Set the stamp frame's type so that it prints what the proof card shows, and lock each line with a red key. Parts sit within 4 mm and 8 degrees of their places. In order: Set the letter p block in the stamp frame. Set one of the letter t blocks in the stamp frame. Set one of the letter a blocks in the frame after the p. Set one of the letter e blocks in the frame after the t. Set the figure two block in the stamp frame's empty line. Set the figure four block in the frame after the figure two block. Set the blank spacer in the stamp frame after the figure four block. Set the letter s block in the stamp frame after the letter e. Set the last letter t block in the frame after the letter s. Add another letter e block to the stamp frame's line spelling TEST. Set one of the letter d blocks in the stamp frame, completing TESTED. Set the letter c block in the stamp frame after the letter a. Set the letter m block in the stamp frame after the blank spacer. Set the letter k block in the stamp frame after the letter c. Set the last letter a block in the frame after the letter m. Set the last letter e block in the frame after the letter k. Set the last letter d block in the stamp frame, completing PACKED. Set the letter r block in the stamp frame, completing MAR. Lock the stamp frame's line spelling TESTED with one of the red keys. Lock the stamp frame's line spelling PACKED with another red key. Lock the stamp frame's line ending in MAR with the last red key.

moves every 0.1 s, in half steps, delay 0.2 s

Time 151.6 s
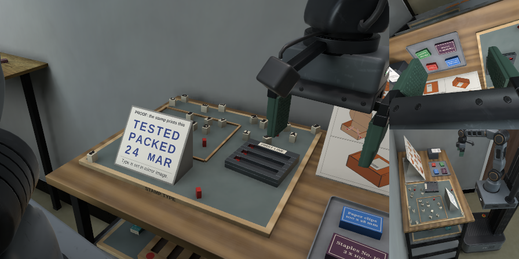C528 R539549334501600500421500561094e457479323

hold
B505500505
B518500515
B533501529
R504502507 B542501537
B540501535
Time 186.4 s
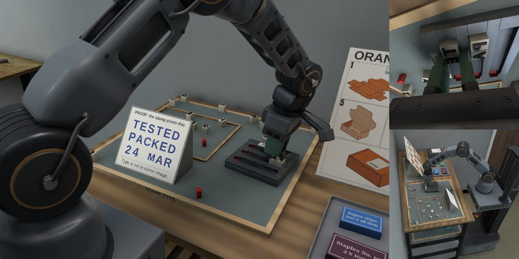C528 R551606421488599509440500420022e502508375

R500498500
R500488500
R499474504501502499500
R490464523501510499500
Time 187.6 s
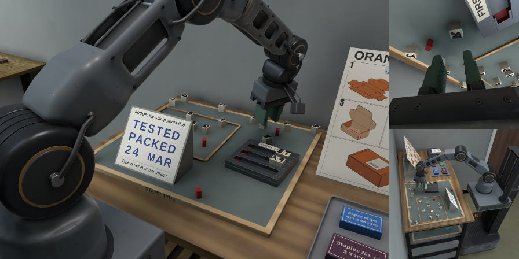C528 R553597451493597521409502459029e501516385

R570504530506528503500
R543508515504516501500
R519510506
hold
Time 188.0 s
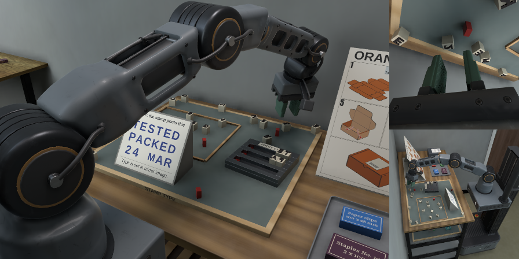C528 R567598458495596527402500481029e508533389

hold
hold
R500516506
R499532510499500501500
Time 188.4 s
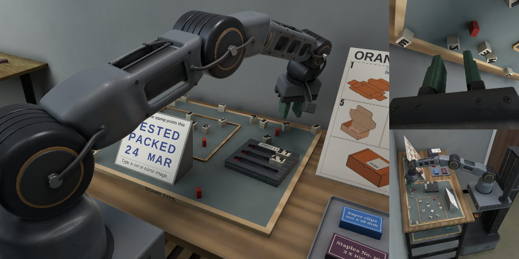C528 R568598459495596527402501481029e509534389

R498540511
R499534510
R499524507
R499516504
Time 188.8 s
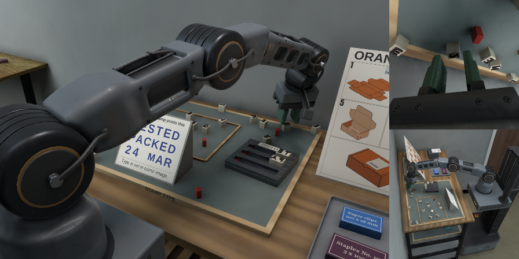C528 R567605461494596527402500481029e509542391

R499508501
hold
R500500500
R500500500500500500484
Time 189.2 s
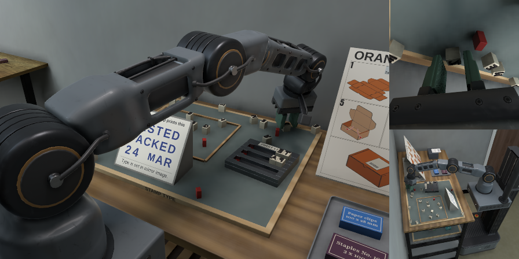C528 R567608461495596527402500481029e509543391

hold
R500502500
hold
hold
hold
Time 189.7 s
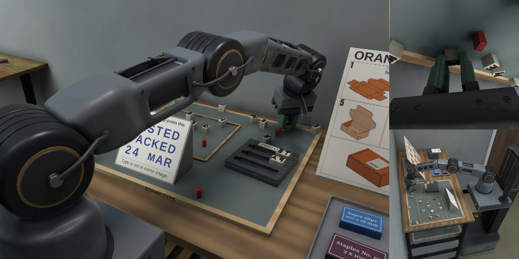C528 R567608461495596527402500481019e509543391

R500500500500500500493
R500500500500500500504
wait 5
R500486500
R500468497
R493446483500494500500
R487436464500486500500
R475440435499476499500
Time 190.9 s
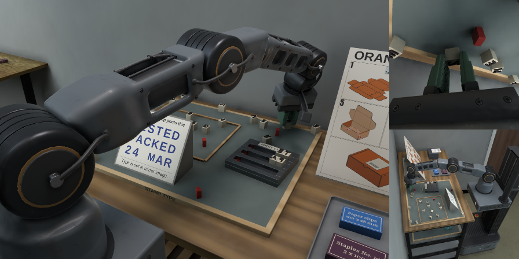C528 R567603461494596527402500480019e509537390

R465456410497468500500
R459472396497462500500
R457482389497458500500
R455494388499458501500
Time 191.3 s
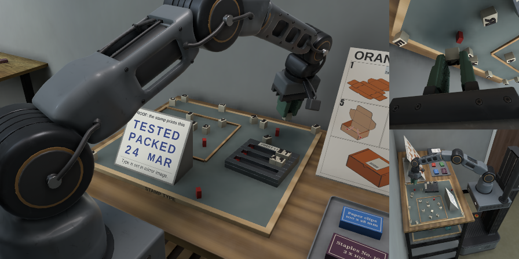C528 R561592446490596525407501462019e504514380

R455502388499458501500
R457514389500458503500
R457522395500458503500
R467526414501466501500
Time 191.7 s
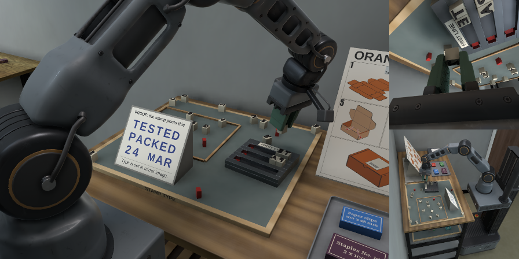C528 R552591422484597520423501436019e499501369

R475528438501476501500
R487524467499488501500
R495516488499494501500
R500508497500498500500
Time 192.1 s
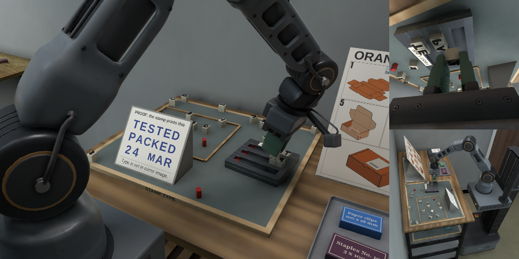C528 R545597405478596517439501421019e498497364

hold
hold
hold
R501510501
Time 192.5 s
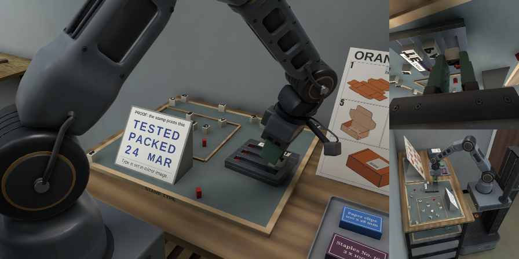C528 R545598405478596517440500420019e498498364

R504518501
R504520501
R504516498
R501514499
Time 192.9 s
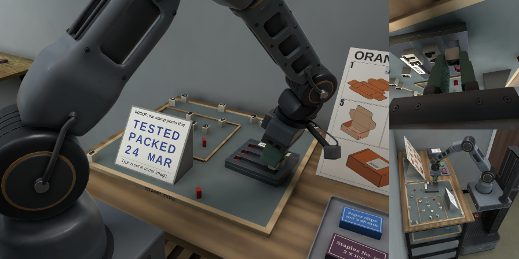C528 R545601405478596517440500420019e500499365

R501514499
R501512499
R501514499
R500506500
